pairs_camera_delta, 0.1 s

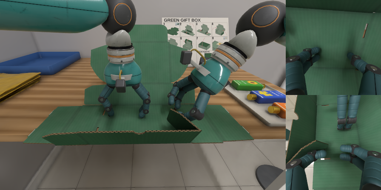R 80 42 323, -57 72 40, -2 -49 87, 30, tips 0 -25 129, 12 23 130, -12 22 130. L -47 47 363, 1 86 51, -100 2 -2, 70, tips 0 44 144, 12 -43 145, -12 -44 145. Base. Head 0 30. Camera 240, 0 -87 -50

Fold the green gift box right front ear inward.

R: position x=-20 y=+8 z=-2 rotation rx=+0.0 ry=+2.0 rz=-3.5 thumb thumb_x=+0 thumb_y=+0 thumb_z=+0 index index_x=+0 index_y=+0 index_z=+0 middle middle_x=+0 middle_y=+1 middle_z=+0 | L: position x=-1 y=+9 z=+4 rotation rx=-0.1 ry=+0.5 rz=+0.3 grip=-2 thumb thumb_x=+0 thumb_y=-3 thumb_z=+1 index index_x=+0 index_y=-3 index_z=+1 middle middle_x=+0 middle_y=+2 middle_z=+0 | base forward=+0 left=+0 turn_left=+0.0
